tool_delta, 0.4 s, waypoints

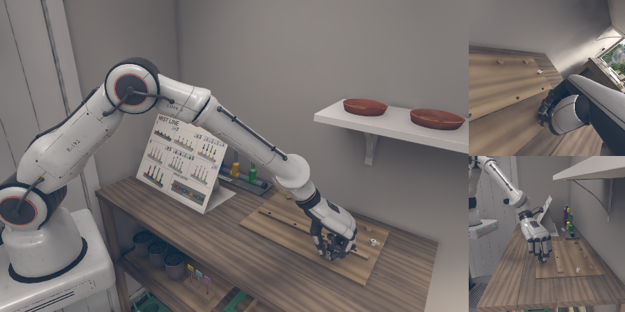R 280 599 662, 0 100 0, 100 0 -8, 4, tips 21 53 177, 34 77 178, 9 81 178, -14 57 89, -29 56 80. Base. Camera 639, 1 41 91, 100 -2 0

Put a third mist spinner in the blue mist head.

R551473444500500492496t500506498i499498500m500495498r500501494l500502495 B500500500
